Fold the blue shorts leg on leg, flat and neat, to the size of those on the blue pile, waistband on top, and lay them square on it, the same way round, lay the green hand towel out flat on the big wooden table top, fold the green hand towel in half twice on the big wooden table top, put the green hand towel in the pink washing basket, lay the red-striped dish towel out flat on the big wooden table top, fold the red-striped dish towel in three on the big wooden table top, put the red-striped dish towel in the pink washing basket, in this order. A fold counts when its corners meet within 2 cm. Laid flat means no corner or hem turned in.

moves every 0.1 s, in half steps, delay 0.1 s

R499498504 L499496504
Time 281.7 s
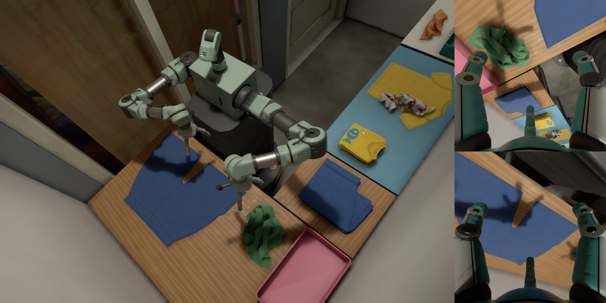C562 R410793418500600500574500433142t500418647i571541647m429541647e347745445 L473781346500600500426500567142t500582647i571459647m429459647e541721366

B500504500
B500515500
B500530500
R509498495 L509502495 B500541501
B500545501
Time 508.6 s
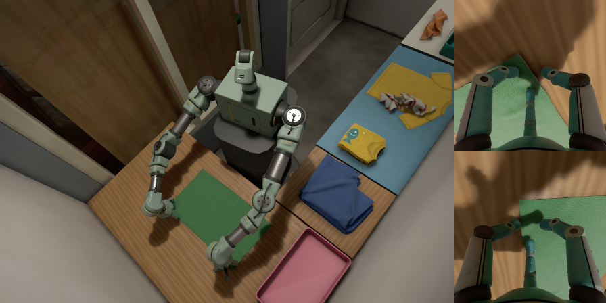C562 R370848345503599516595493529038t500473647i523513646m477513646e377784406 L442851281496600495432493427045t500530646i527485646m473485647e495778333

R494500497493500505500 L510496504
R492500497493500505500 L510496504
R492502497491500505500 L510494504
R492502497491500505500 L510494504498500502500
R492502497491500505500 L510494504
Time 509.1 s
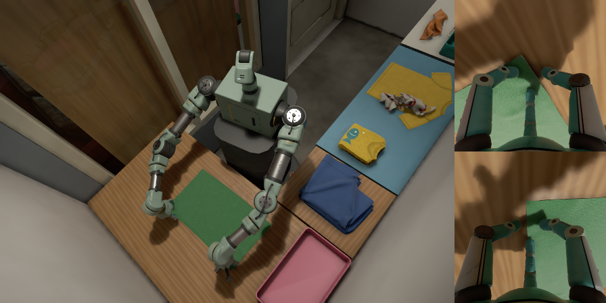C562 R368849343499599511596498529037t500474646i523513646m477513646e376785408 L443850281495600495432493427045t500530646i527485646m473485647e497778332

R491500494493500505500 L510496502
R491500494493500505500 L510496502
R489498496493500505500 L508494501500500502500
R489498496491500505500 L508492503
R489496496491498505500 L507488505
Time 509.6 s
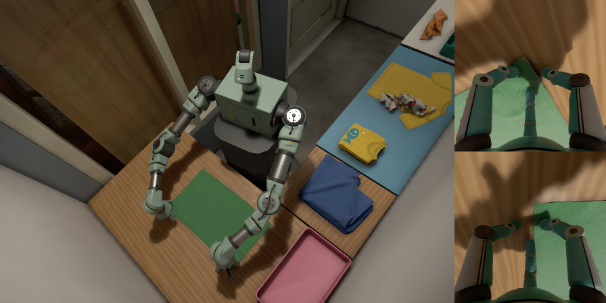C562 R365850342496600505596503529037t500474646i523513646m477513646e375786409 L444850280494600494432492427045t500530646i527485646m473485647e500778331

R487494494493498505500 L509482508
R485492493493500505500 L509476508498500502500
R485490491493500505500 L511472506
R487490494491500505500 L511472506
R490488496493500505500 L509472506
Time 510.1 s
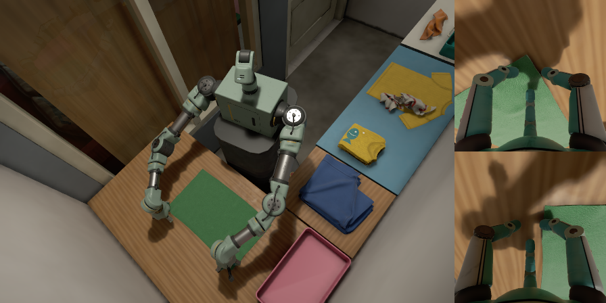C562 R362849339492600500595507530037t500474646i523513646m477513646e374786410 L446846281493600493432490427045t500530646i527485646m473485647e505776328

R496488501493500505500 L507472507
R500488502 L507474509500498502500
R499488504 L507476509
R502486502498500500500 L507478509
R502484502 L505476507
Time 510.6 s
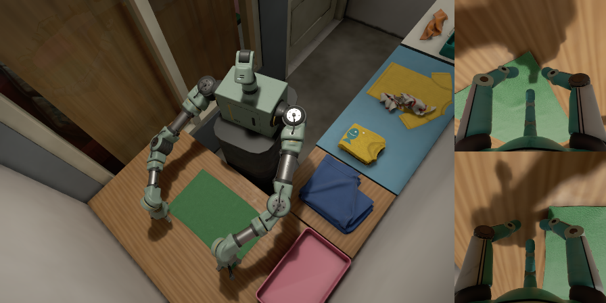C562 R361847339490599497595510529037t500474646i523513646m477513646e372785412 L447841282493599493433490426045t500530646i527485646m473485647e509774327

R504484503 L505476507
R504482503498500498500 L505476509
R503482505 L504478511
R503480505 L505478509500498500500
R503480507498500500500 L505478509
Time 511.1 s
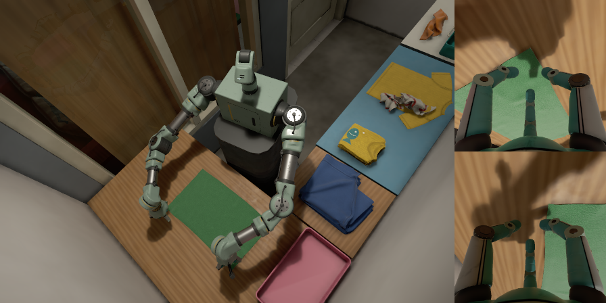C562 R361844339491600496595510529037t500474646i523513646m477513646e371784412 L447837283493599493433490427045t500530646i527485646m473485647e511772326

R505478507 L505478509
R505478507 L504478511
R507478507 L504478511
R507478507 L504478511
R507476509498500498500 L504480511500498500500
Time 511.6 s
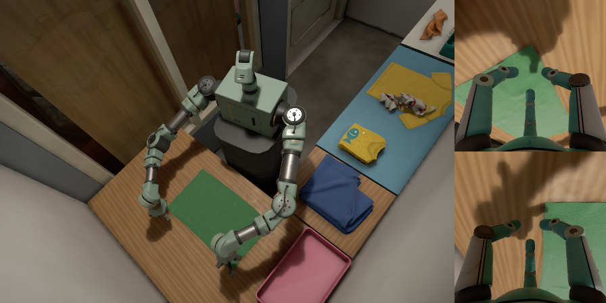C562 R362840340491599495595510529037t500474646i523513646m477513646e369783414 L448833285493599492434489426045t500530646i527485646m473485647e514770325

R507474509 L504480511
R509474510 L502480511
R510472512 L502478511
R512472512498500500500 L502478512
R512470514 L502480512
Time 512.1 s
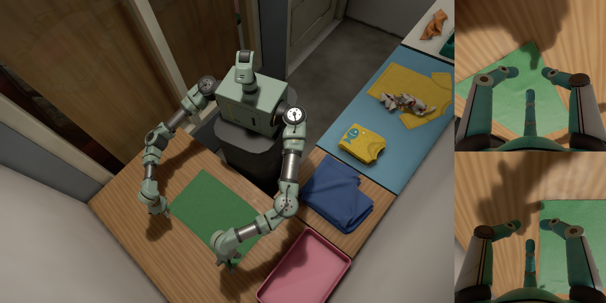C562 R363835342492600494595509529037t500474646i523513646m477513646e367780416 L448829286493599492434489425045t500530646i527485646m473485647e515767324

R513472516 L502480512500498500500
R513470516 L502480512
R515470517 L502480512
R515470517498500500500 L502482512
R515472517 L502484511
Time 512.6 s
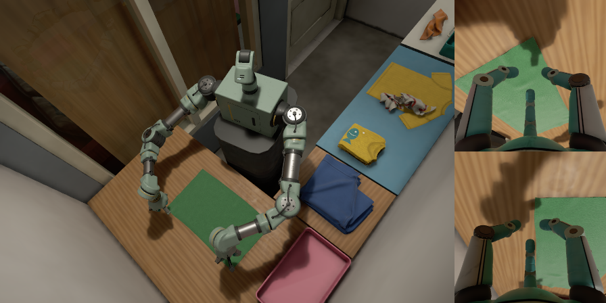C562 R366829345492599493595509529037t500474646i523513646m477513646e364778419 L448825289493599492435489425045t500530646i527485646m473485647e517765324

R514478514 L501488508e493506503
R510482512500500498500 L501490508
hold
hold
hold
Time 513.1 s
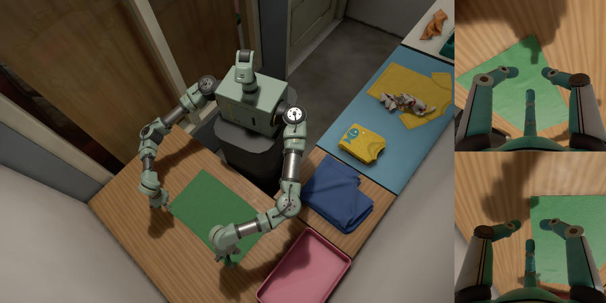C562 R368826347493599492595509529037t500474646i523513646m477513646e362776421 L448824290493599492435490425045t500530646i527485646m473485647e517766324

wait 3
R502496500
hold
hold
R502498500
hold
hold
R507496497500498500500t500495500i504503500m496502500 L504496513500504498500t500505500i504498500m496498500
R512498490500494502500t500491500i507505500m493504500 L509496528500510498500
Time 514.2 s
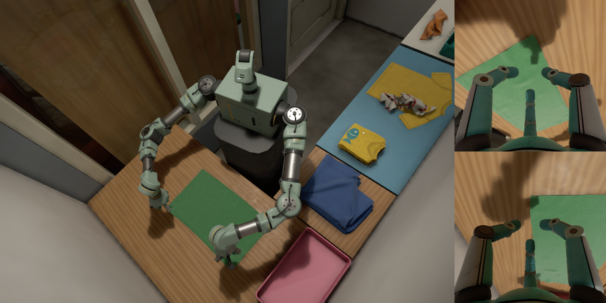C562 R368826346493599492595509529038t500473646i524513646m476514646e363776420 L448824290493599492435490425046t500531646i527485646m473485647e517766324

R521498481500490502500t500492500 L514498547503518496500
R531500475500488502500 L520500562503524496500
R540500466500486502500i502501500 L523502579505530495500
R545504461500484502500 L523504589505534495500
R545506459499482504500 L522506595505538495500
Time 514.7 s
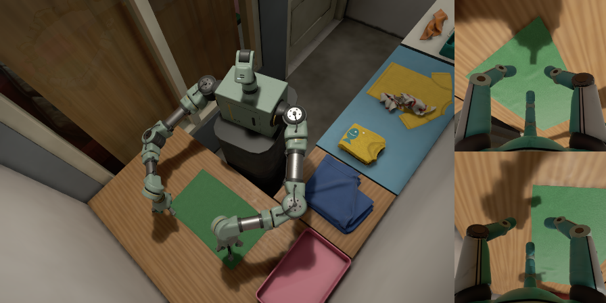C562 R374827340493599492592510538054t500465647i530518646m470517646e367777414 L452824304495600495422493438054t500535646i530483646m470483647e524766323

R545506459499482504500 L520508597505538495500
R545508461499482504500e544516453 L516508596505538493500
R547508459500482502500 L514510596505538493500
R549510462502482502500 L510510595503538494500
R547510459502482502500 L508510595503538496500
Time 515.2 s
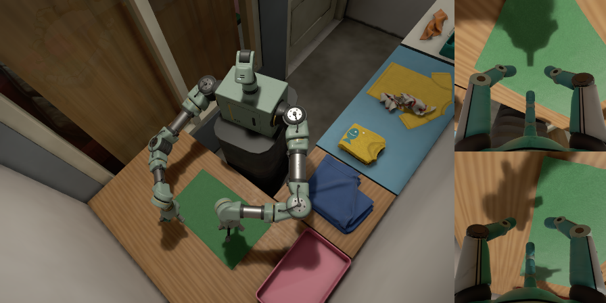C562 R384829330492599491586511550054t500465647i530518646m470517646e376779405 L455827324499600499407498463054t500535646i531483646m470483647e526767323

R547512461500482502500 L506514596503538496500
R547514461500480502500 L504518596502540498500
R547516461500480502500 L500520595502540498500
R547516461502480502500 L498524595500538500500
R547518463502482502500 L496526595500538500500
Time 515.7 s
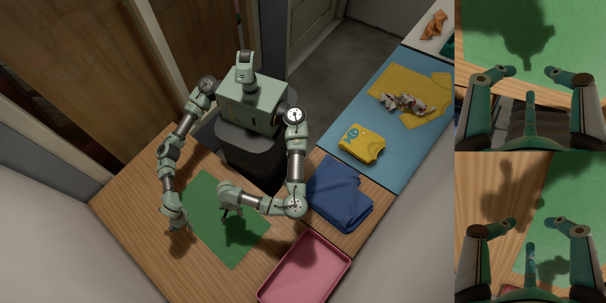C562 R394833321492599491577512562054t500465647i530518646m470517646e387780396 L456831345500600500400500492054t500535646i531483646m470483647e522769323

R547520463500482502500 L494528594500538500500
R544520467500482502500 L492528586500536500500
R540518470500484502500 L491526578500532500500
R530514479500488502500 L492520559502524500500
R523510486500492502500 L494514546502518500500e476522510
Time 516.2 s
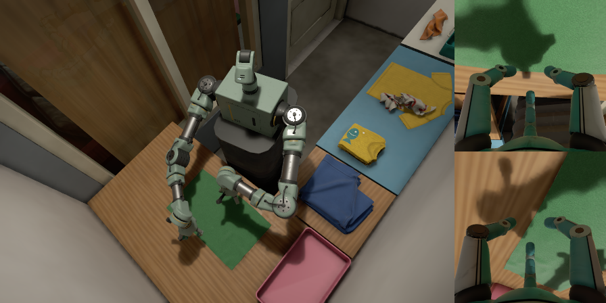C562 R403838313492599491569512572054t500465647i530518646m470517646e399780389 L454837362500600500402500518054t500535646i531483646m469483647e513774326

R513504494 L496508526
L498502514500504500500
L499498504
hold
hold
hold
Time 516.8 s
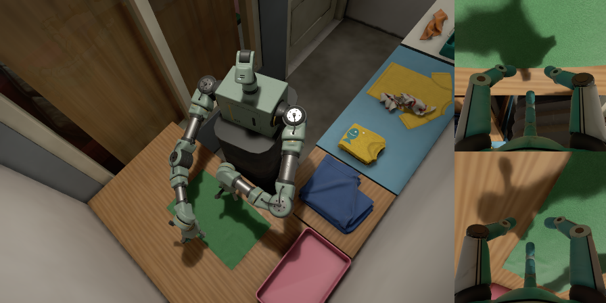C562 R405839312491599491568513573054t500465647i530518646m470517646e401780388 L454839366500600500402500522054t500535646i531483646m470483647e511776327

hold
R499498506
hold
hold
R501496504
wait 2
R501510504500498498500 L502514502
R501526504 L501530504
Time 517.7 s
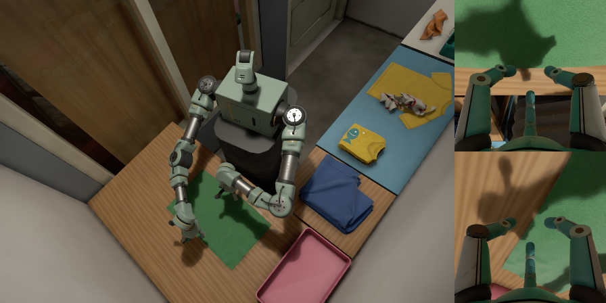C562 R405839312491599491567512573054t500465647i530518646m470517646e401781388 L454839365500600500402500522054t500535646i531483646m470483647e511776327

R501538506503500496500 L501542504500502500500
R503540505503500496500 L499544504
R501538504503500496500 L500544502
R501538506 L501542504
R501524506500500498500 L501528504
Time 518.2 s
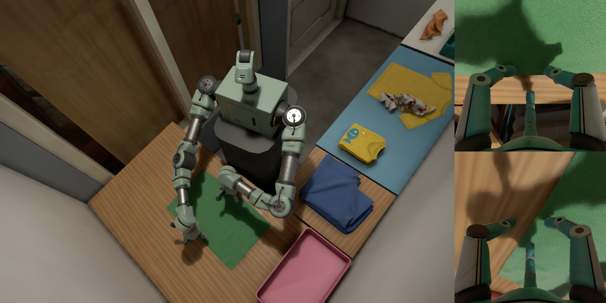C562 R405848312494600493567509573054t500465647i530518646m470517646e405784387 L454849366500600500403500522054t500535646i531483646m470483647e512782328

hold
R499498504500500500500
hold
R501496504
hold
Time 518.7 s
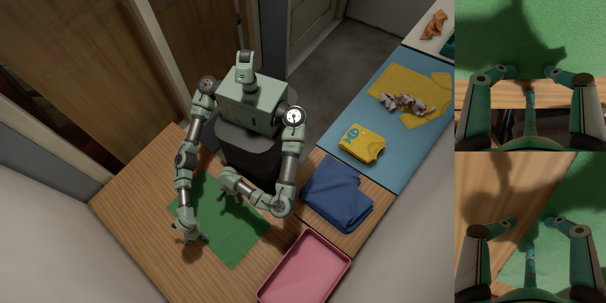C562 R405850312494600493567509573054t500465647i530518646m470517646e406784387 L454851366500600500403500522054t500535646i531483646m470483647e512783329

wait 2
R501498506 L500498502
R501500506 L500502502
R499504506 L500504502
R499506504 L500506502
R501506504 L500506502
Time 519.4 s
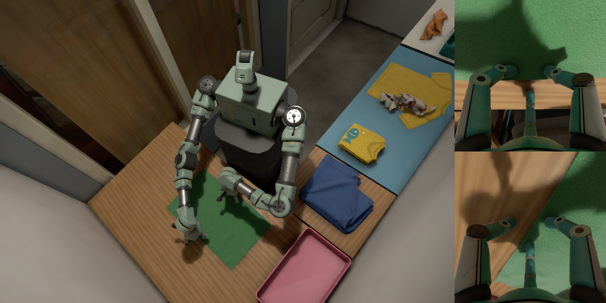C562 R405851313494600493567509573054t500465647i530518646m470517646e406784387 L454851366500600500403500522054t500535646i531483646m470483647e512784329

R501506504 L500506502
L500506502
hold
R499504504
Ri500500501m499501501
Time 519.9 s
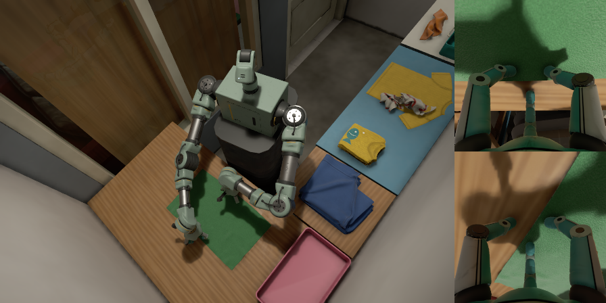C562 R405852312494600493567509573054t500465647i531518646m470517646e407784387 L454852366500600500403500522054t500535646i531482646m470483647e512784329

Lt500501501i499500501
hold
Rt500505500i496498500m503498500 Lt500496501i497502501m505502500
R501504506m504498500 Lt500495500i496502500
R503504507t500505500i496498500 L500504500t500495500i496503500m505502500
R503504509t500505500i496498500m504498500 L500504500t500494500i496503500m505503500
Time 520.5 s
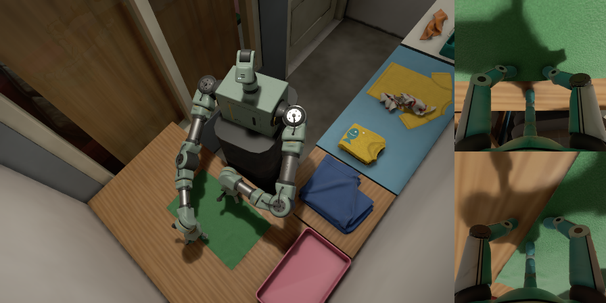C562 R405852312495600493567509573047t500470646i528516646m472516646e407784387 L453852366499600500403500522047t500531647i528483646m474484647e512784329

Rt500505500i496498500m504498500 L500504500t500495500m504503500
R503504509t500505500 L500504500t500495500i497503501m504503500
Rt500505500i496498500m503498500 L500504500t500494500i497503501m505503500
R503504509t500505500m503498501 L498504498i497503500m505503500
R503504509t500505500i497499501m503499501 Lt500494500i496503500m505503500
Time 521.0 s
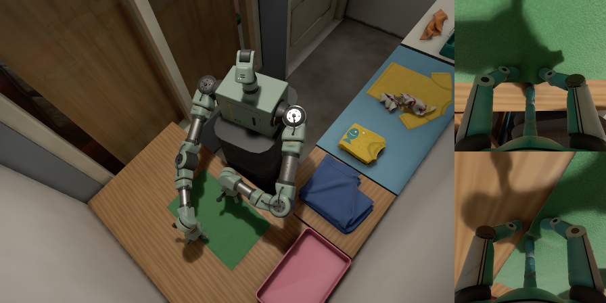C562 R405852313494600493567509573036t500477646i524513646m476513646e406785387 L453852365500600500403500522035t500524647i524485647m480489647e512784329

R503502509t500505500i497499501m504499501 L498504500t500494500i496503500m505503500
R503504509t500505500i496499500m505499500 L498504500t500494500i496503500m505503500
R503504509t500505500i496499500m505499500 Lt500494500i496504500m505503500
R503504509t500505500i495498500m505498500 L500504500t500494500i496504500m505503500
R503504509t500505500m504499500 L500504498t500498500m505503500
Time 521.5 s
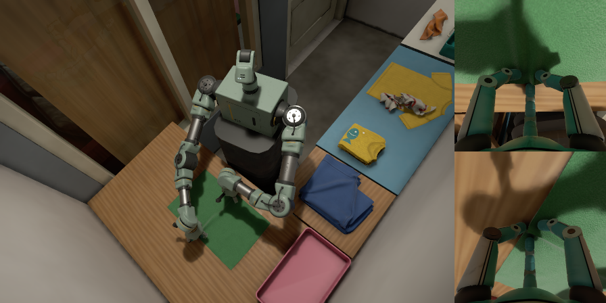C562 R406852314494600493567509573023t500485647i520511646m481510646e405786388 L452852365499600500403499522022t500517647i520486647m487492647e512784329

Rt500505500i496499500m504499500 Li496504500m505503500
R503504509t500505500i496499500m504499500 L500504498t500501499i496504500m506503499
R503506507t500505500i496499500 Li496505500m506503500
R503506509t500505500i496499501m504499501 L498504500i496504500m506503499
Rt500505500i496499501m504499501 L498504500i496504500m506503499
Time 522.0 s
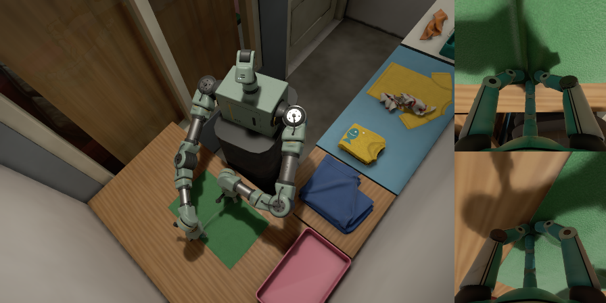C562 R406852314494600493567509573012t500492647i515508646m486507646e404786388 L452852364500600500403500522014t500517646i516490647m492496648e512783329

R503506509t500506500i496499501 L496504499i496503500m507504499
R503506509t500506499i495498500m505498500 Li496503500m507504499
Rt500506499i495498500m505498500 Li495503500
R501506506i495498500m505498500 Li495503500m503502498
Ri499500500m506498500 Li495503500
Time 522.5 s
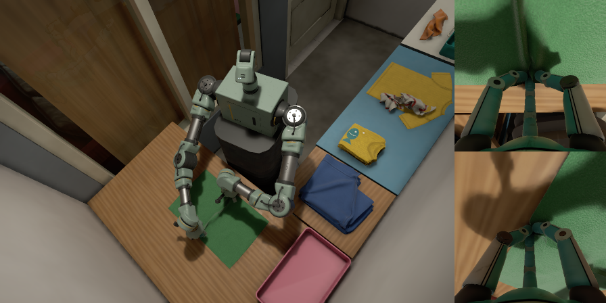C562 R407852314494600493567509573003t500496648i512506647m489505647e404787389 L452852364500600500403500522008t500518646i511493647m496497649e511783329

Rt500508496i491496496m509496496 Li495503499
Rt500519489i478488486m521489486 Li495503499
Rt500527480i468482474m531483473 Lt500495498i493504496m509506494
Rt500527479i469482472m532482471 Lt500485493i481511487m522513484
Ri471483474 Lt500476486i472516475m532519471
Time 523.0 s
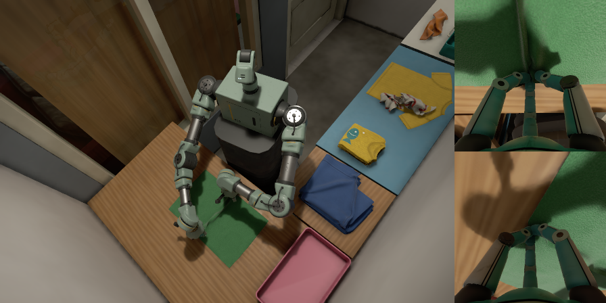C562 R407852314494600493567509573000t500500646i507504645m493505646e404787389 L452852364500600500403500522002t500516646i506497646m496498647e511783329

Lt500475485i470517473m534520467
Lt500475485
Li471516474m534519467
R499500506 L502498502
R499494506 L502492502
R499484506 L502480500
R501472504 L502470500
R501460504 L504460499
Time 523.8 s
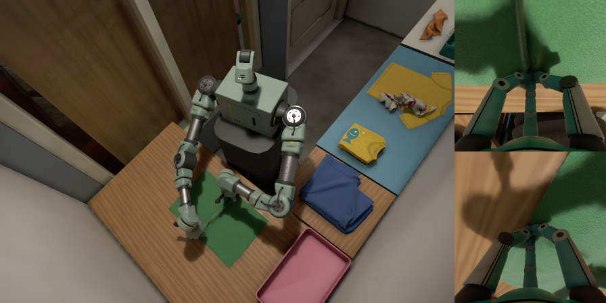C562 R407851315494600493567509573000t500499647i507505645m493505646e403786389 L452850364500600500403500522001t500515645i506497645m496499647e511782328

R504456503 L504458499
R504456503 L504456499
R506456501500500502500 L505458497
R506456499 L505458497
R508458499498500502500 L507458495
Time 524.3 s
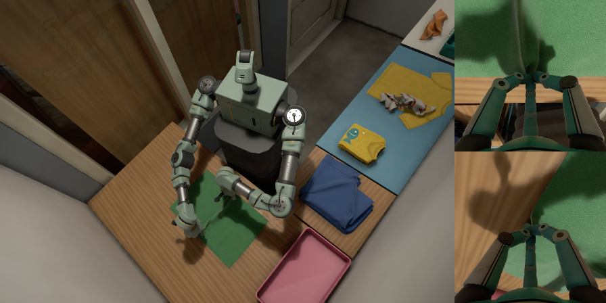C562 R407842314494600493567509573000t500499647i507505645m493505646e401783388 L452842363500600500403500522001t500515645i506497645m496499647e512776326

R509458497498500502500 L507458493498500498500
R511458498 L509458493
R511460496498500502500t500521483i473484477m528483476 L509462495
R511468498t500515487i480488484m521487483 L507468495500500500500
R506478499498500502500t500508492i488493491m514492490 L507478497
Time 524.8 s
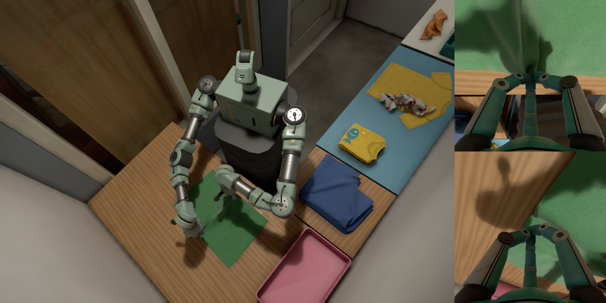C562 R409834313492599492567511573000t500498646i507504645m493504646e401779387 L454833361501600500403501522001t500515645i506497645m496499647e513770325

R504486503t500502497i496499497m505498496
Rt500500499i500502500m501501499
R499496504
hold
Rt500497501i502503502m499503501
